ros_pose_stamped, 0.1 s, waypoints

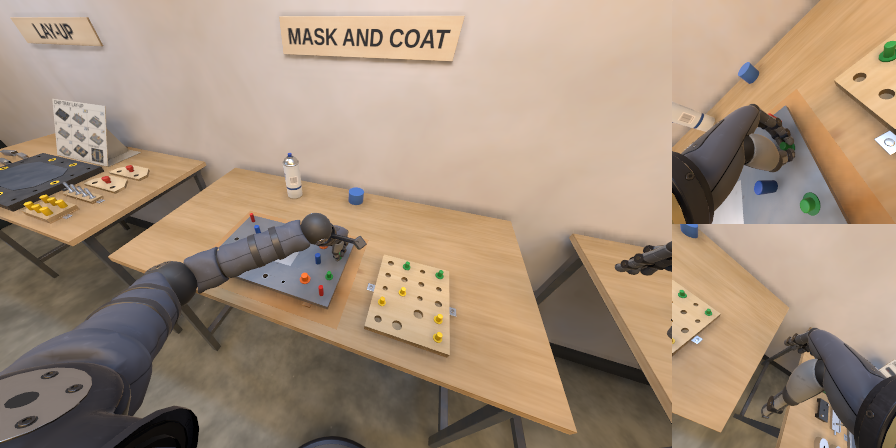R 461 -371 277, 0 0 -100, 100 0 0, 96, tips 15 -12 123, 21 106 124, 4 106 125, -13 107 122, -28 104 102. L 597 166 37, 1 0 -100, -100 8 -1, 6, tips 16 -35 125, 23 -53 124, 6 -59 124, -10 -43 55, -22 -41 51. Base. Head 18 41. Camera 131 25 593, 71 23 -66, 31 -95 0
right_pose: {position: {x: 0.4611, y: -0.3705, z: 0.2770}, orientation: {x: -0.707, y: -0.707, z: 0.000, w: 0.001}}
right_gripper: {position: 0.0960}
right_thumb: {thumb_x: 0.0150, thumb_y: -0.0120, thumb_z: 0.1231}
right_index: {index_x: 0.0211, index_y: 0.1056, index_z: 0.1242}
right_middle: {middle_x: 0.0040, middle_y: 0.1063, middle_z: 0.1253}
right_ring: {ring_x: -0.0125, ring_y: 0.1067, ring_z: 0.1216}
right_little: {little_x: -0.0281, little_y: 0.1044, little_z: 0.1022}
left_pose: {position: {x: 0.5972, y: 0.1660, z: 0.0370}, orientation: {x: -0.679, y: 0.734, z: -0.004, w: 0.001}}
left_gripper: {position: 0.0063}
left_thumb: {thumb_x: 0.0155, thumb_y: -0.0347, thumb_z: 0.1247}
left_index: {index_x: 0.0232, index_y: -0.0530, index_z: 0.1242}
left_middle: {middle_x: 0.0063, middle_y: -0.0589, middle_z: 0.1244}
left_ring: {ring_x: -0.0100, ring_y: -0.0431, ring_z: 0.0554}
left_little: {little_x: -0.0219, little_y: -0.0415, little_z: 0.0506}
base: {forward: 0.0000, left: 0.0000, turn_left: 0.000}
head: {pan: 0.311, tilt: 0.721}

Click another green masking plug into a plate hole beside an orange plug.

right_pose: {position: {x: 0.4600, y: -0.3703, z: 0.2778}, orientation: {x: -0.707, y: -0.707, z: 0.000, w: 0.000}}
left_pose: {position: {x: 0.5964, y: 0.1656, z: 0.0519}, orientation: {x: -0.679, y: 0.734, z: -0.003, w: 0.001}}
left_gripper: {position: 0.0159}
left_thumb: {thumb_x: 0.0155, thumb_y: -0.0287, thumb_z: 0.1247}
left_index: {index_x: 0.0232, index_y: -0.0611, index_z: 0.1242}
left_middle: {middle_x: 0.0063, middle_y: -0.0639, middle_z: 0.1244}
left_ring: {ring_x: -0.0100, ring_y: -0.0421, ring_z: 0.0574}
left_little: {little_x: -0.0215, little_y: -0.0415, little_z: 0.0507}
base: {forward: -0.0001, left: 0.0000, turn_left: 0.000}
